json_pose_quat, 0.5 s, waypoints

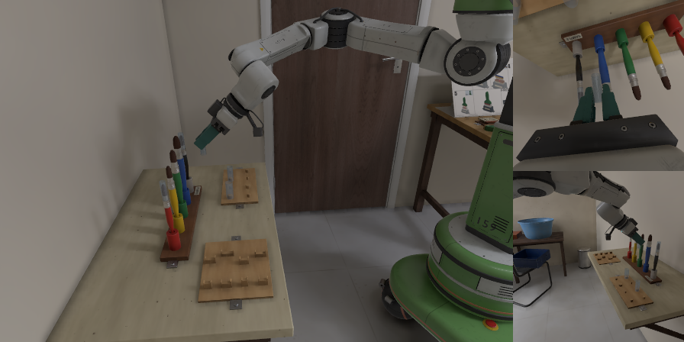R 924 -323 198, 65 -34 -68, 46 89 0, 17. Camera 1158 489 526, -39 -80 -46, -89 46 -4
{"arm": {"position": [0.924, -0.323, 0.198], "rotation": [0.387, 0.219, 0.891, -0.094], "gripper": 0.017}}

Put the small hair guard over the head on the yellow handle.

{"arm": {"position": [1.035, -0.226, 0.247], "rotation": [0.392, 0.167, 0.902, -0.073], "gripper": 0.015}}
